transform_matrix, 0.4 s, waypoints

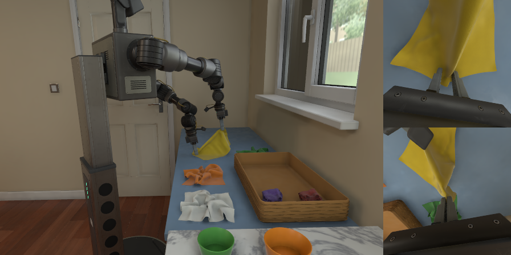R 633 -62 961, 11 -9 -99, 62 79 0, 3. L 477 11 815, 17 -11 -98, -47 -88 2, 24. Base. Camera -353 -1129 1299, 56 80 -22, 82 -58 -2
right matrix: -0.779 0.617 0.113 0.633 0.611 0.787 -0.087 -0.062 -0.143 0.001 -0.990 0.961; gripper: 0.003
left matrix: 0.865 -0.472 0.169 0.477 -0.459 -0.881 -0.114 0.011 0.203 0.021 -0.979 0.815; gripper: 0.024
base: 0.000 0.000 0.000

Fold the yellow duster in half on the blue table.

right matrix: -0.779 0.617 0.112 0.634 0.610 0.787 -0.088 -0.063 -0.142 0.000 -0.990 0.961; gripper: 0.000
left matrix: 0.867 -0.472 0.161 0.477 -0.458 -0.881 -0.115 0.011 0.196 0.025 -0.980 0.813; gripper: 0.027
